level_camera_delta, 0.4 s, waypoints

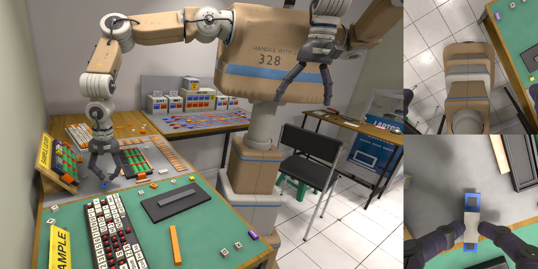R -280 440 611, 1 100 0, 99 -1 14, 13, tips 0 -14 146, 0 15 146. L 294 102 578, 0 100 0, -99 0 -10, 126, tips 0 75 146, 0 -74 147. Base. Camera 482, 4 38 92, 99 -11 0

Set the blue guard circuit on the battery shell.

R530488577506463488487t500509496i500488495 L500500501500500500500 B500500500
